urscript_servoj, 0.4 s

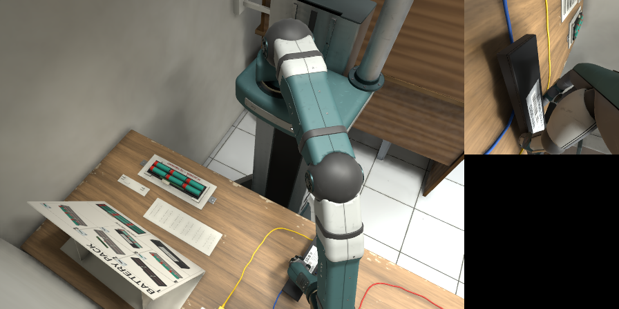R joints -46 89 62 83 119, 308 285 837, -71 3 -71, 0 -100 -5, 30, tips 15 15 124, 15 77 126, 6 44 64. Torso joints 838. Base. Camera 650 280 1832, -44 -34 -83, -59 81 -2
servoj([-0.7945, 1.5475, 1.0822, 1.4469, 2.0751])
rq_move(174)
set_thumb([0.015, 0.015, 0.124])
set_index([0.015, 0.077, 0.126])
set_middle([0.006, 0.044, 0.064])
set_torso([0.838])
set_base([0.000, 0.000, 0.0000])

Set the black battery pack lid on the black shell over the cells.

servoj([-0.5683, 1.2038, 1.5832, 1.0308, 1.6632])
rq_move(214)
set_thumb([0.016, 0.031, 0.122])
set_index([0.016, 0.062, 0.123])
set_middle([0.006, 0.045, 0.063])
set_base([0.000, 0.000, -0.0001])
